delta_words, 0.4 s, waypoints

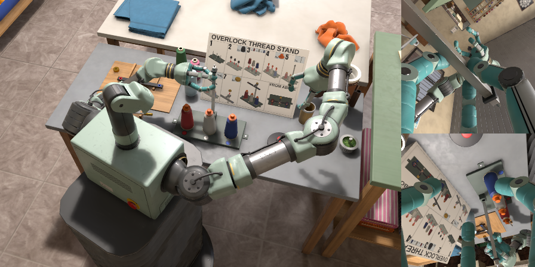R 347 1017 897, -27 96 12, -92 -22 -33, 67, tips 0 -41 147, 36 21 147, -36 21 147. L 38 1071 1036, 97 2 -24, 24 -14 96, 25, tips 0 8 148, 22 -18 149, -23 -12 148. Base. Camera 1321, -1 81 59, 100 1 0

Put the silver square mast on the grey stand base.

R right 0t500500500i500500500m500500500 L right 1 down 12 near 1 tipaway 0 close 15t500486494i498509499m504512496 B500500500
